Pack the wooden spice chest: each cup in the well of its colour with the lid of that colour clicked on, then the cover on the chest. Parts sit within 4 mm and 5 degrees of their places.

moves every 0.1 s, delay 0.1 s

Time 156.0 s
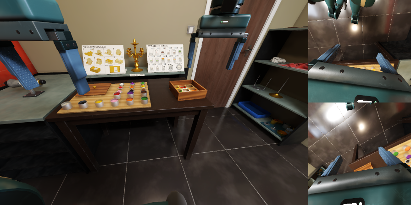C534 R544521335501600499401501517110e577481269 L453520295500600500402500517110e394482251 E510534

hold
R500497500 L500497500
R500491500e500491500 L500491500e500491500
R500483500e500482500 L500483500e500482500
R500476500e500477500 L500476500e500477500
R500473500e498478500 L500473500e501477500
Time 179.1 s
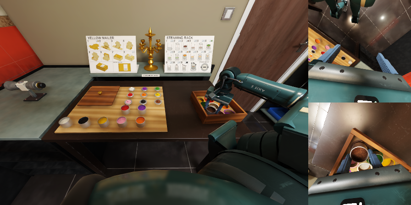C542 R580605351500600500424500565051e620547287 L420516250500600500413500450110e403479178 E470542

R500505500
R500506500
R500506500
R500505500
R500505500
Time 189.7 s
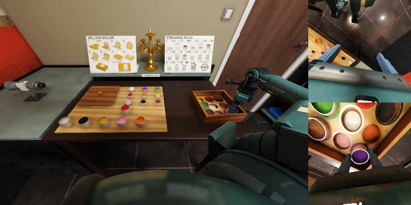C542 R612605354500600499565501576050e621550280 L420516250500600500413500450110e404479178 E470542

R500498500
R500495500
R500493499
R500494499
hold
R500499500
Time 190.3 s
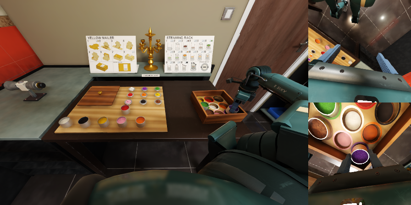C542 R612603354500600500565500576050e622550280 L420516250500600500413500450110e404479178 E470542

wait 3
R500501500
R501503500
R501505500
R501506500
R500506500
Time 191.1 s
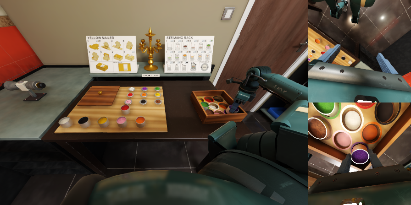C542 R612604354500600500565500576050e622550280 L420516250500600500413500450110e404479178 E470542

R500506500
R500505500
R500505500
R500506500
R500506500
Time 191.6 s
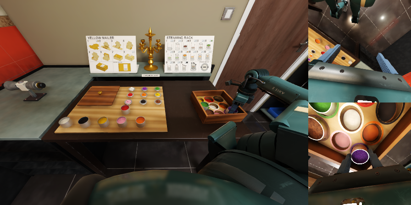C542 R612607354500600499565501576050e622549280 L420516250500600500413500450110e404479178 E470542

R500505500
R500504500
hold
hold
hold
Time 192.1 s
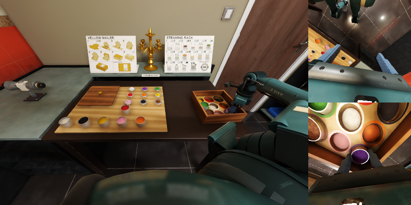C542 R612610354500600499565501576050e622549280 L420516250500600500413500450110e404479178 E470542

R500500500500500500510
R500500500500500500506
hold
hold
R500496500
R500488500e500502498
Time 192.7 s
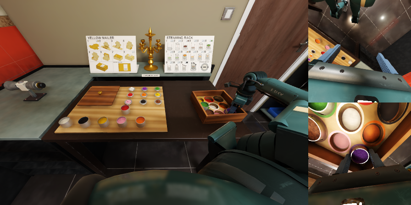C542 R612610354500600499565501576056e622549280 L420516250500600500413500450110e404479178 E470542

R498478500e500502498
R497468500500499500500e500500500
R488468498500496500500e500498501
R474474496500491500500e499500504
R459484495500486500500
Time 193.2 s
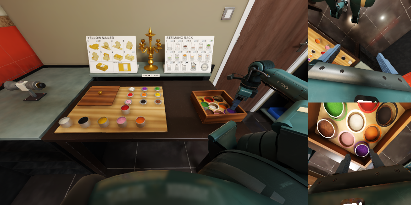C542 R608596353500600500562500579056e622550280 L420516250500600500413500450110e404479178 E470542

R445492494500482500500
R436498492500480500500
R432500491500478500500e495490521
R432500491499478500500e492489528
R432500492499478501500e488486534
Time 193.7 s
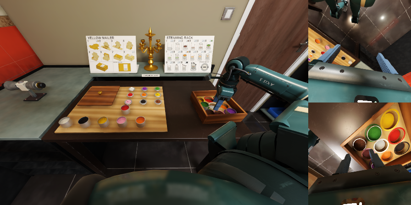C542 R578593349500600500531500595056e620546286 L420516250500600500413500450110e404479178 E470542

R432500492500478501500
R431500492500478501500
R431500491500478500500
R430500491500478501500
R430500492500478501500
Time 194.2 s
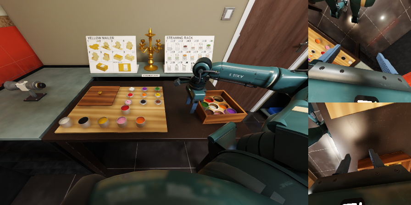C542 R542593344501600500491500600056e610536307 L420517250500600500413500450110e404479178 E470542

R431500492500478501500e449474545
R430499492500478501500e444477541
R431499492500478501500e439482536
R431501491500478501500e437486530
R432503491500478501500
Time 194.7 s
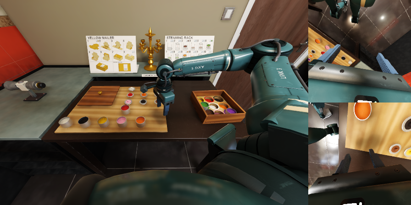C542 R506593339501600499453501588056e583524330 L421516250500600500413500450110e404479178 E470542

R439509493500480501500
R451518494500484501500
R468523497501490501500
R483522499501495501500
R493515501
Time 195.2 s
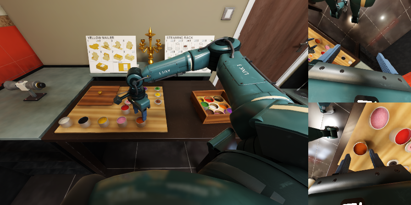C542 R482601335501600500430501571056e555524338 L420516250500600500413500450110e404479178 E470542

R498507501
R500502501
R501500500500500500500
hold
R500500500
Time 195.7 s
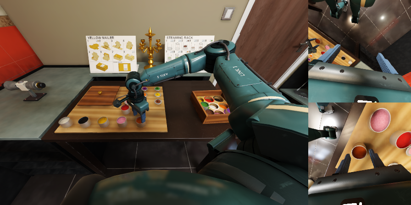C542 R481604335500600500429500571056e553526339 L420516250500600500413500450110e404479178 E470542

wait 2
R500504500500500500510
R500509499
R500513499
R500514500
R500511500
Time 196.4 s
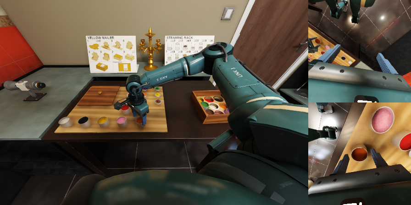C542 R481608335500600500429500571066e552528339 L420516250500600500413500450110e404479178 E470542

R500507500
hold
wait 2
R500500500500500500474
hold
hold
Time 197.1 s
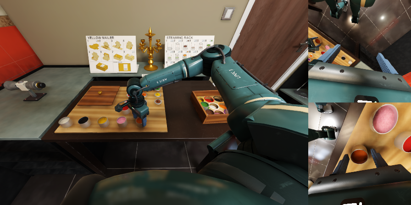C542 R481610335500600500429500571066e551529339 L420516250500600500413500450110e404479178 E470542

hold
hold
hold
R500496500
R500488500
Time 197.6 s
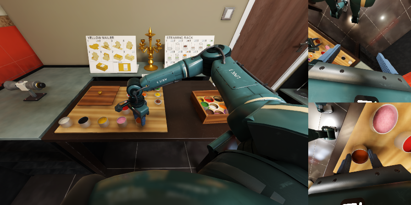C542 R481610335500600500429500571051e551529339 L420516250500600500413500450110e404479178 E470542

R503476500
R508465502e514480496
R518460505
R531463507500499500500
R544472511
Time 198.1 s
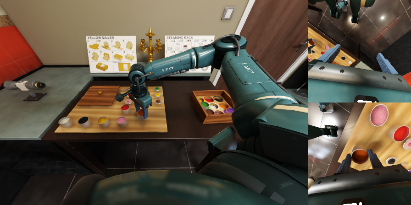C542 R486594337500600500429500571051e558522338 L420516250500600500413500450110e404479178 E470542

R555482514
R562491516500499499500
R565497517e557511474
R566500517500499499500e555513469
R565501516e548515467
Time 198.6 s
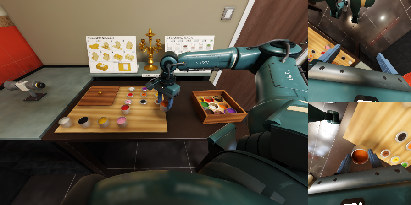C542 R516588345499600500428500569051e586524328 L420516250500600500413500450110e404479178 E470542

R565501516500498499500
R565501517
R566501517500499499500
R566500517500499499500
R565500517
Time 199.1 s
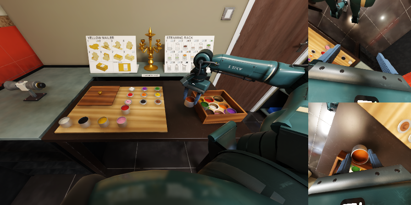C542 R550588353499600500426500568051e609534309 L420516250500600500413500450110e403479178 E470542

R565500517500499499500
R566501517500499499500
R566501517e508511482
R565500517500499499500e505509488
R564500517e503504493
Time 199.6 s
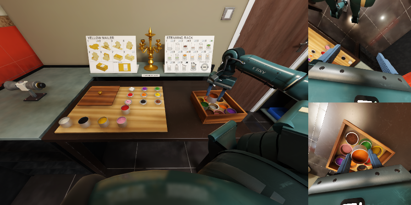C542 R584588362499600499425500566051e617542296 L420516250500600500413500450110e403479178 E470542

R558504515500499499500e501501497
R549510513501499499500
R535519510
R520529506
R509530504
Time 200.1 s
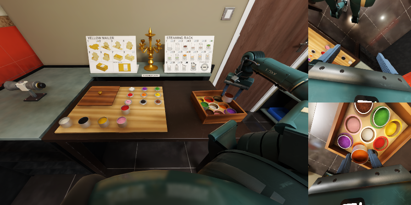C542 R609594368500600500424500565051e618543294 L420517250500600500413500450110e403479178 E470542

R503525502
R500516501
R499507501
hold
hold
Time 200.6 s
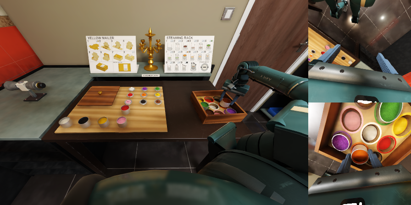C542 R610604369500600500424500565051e617542294 L420517250500600500413500450110e403479178 E470542

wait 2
R501501499
R501503499
R501505499
R500505500
R500506500
R500506500
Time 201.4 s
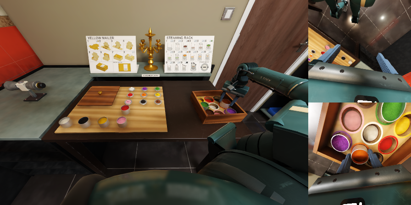C542 R611606369500600500424500565051e617542294 L420517250500600500413500450110e403479178 E470542

R500505500
R500505501
R500506500
R500506500
R500505500
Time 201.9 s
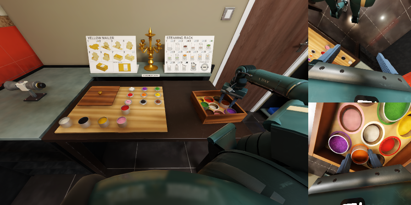C542 R611609369500600500424500565051e617542295 L420517250500600500413500450110e403479178 E470542

hold
hold
R500500500500499500510
R500500500500500500506
R500500500500500500500
